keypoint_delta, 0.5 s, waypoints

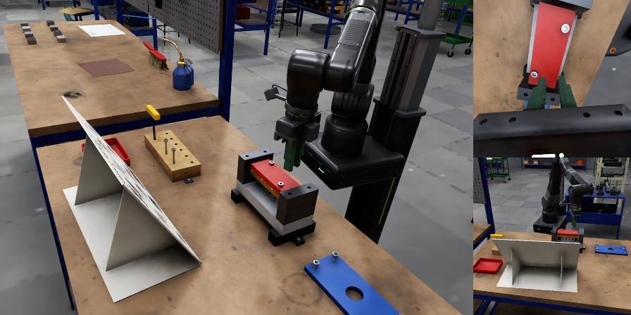R 158 451 746, 0 100 0, 67 0 74, 19. Base. Camera 624, 3 51 86, 100 -6 0

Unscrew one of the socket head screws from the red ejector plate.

R464493569487500526512501478 B500500500
